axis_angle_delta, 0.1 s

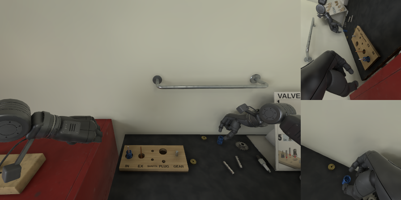R 681 -234 65, -5 34 -94, 99 16 0, 20, tips 15 23 124, 15 71 125, 6 43 74, -10 40 66, -21 39 60. L 470 263 167, 56 12 -82, -21 98 0, 9, tips 15 -30 124, 15 -64 126, 7 -44 74, -10 -40 66, -21 -39 60. Base. Head 9 20. Camera 163 14 504, 87 14 -48, 15 -99 -2

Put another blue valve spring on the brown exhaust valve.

right position: 0.0 0.1 0.0; rotation: -0.80 -0.45 -0.39 0.1; gripper: 1.9; thumb: 0.0 0.0 0.0; index: 0.0 0.0 0.0; middle: 0.0 0.0 0.0; ring: 0.0 0.0 0.0; little: -0.1 0.0 -0.1
left position: 0.0 0.0 0.0; gripper: 0.9; thumb: 0.0 0.0 0.0; index: 0.0 0.0 -0.1; middle: 0.0 0.0 0.0; ring: 0.0 0.0 0.0; little: 0.0 0.0 0.0
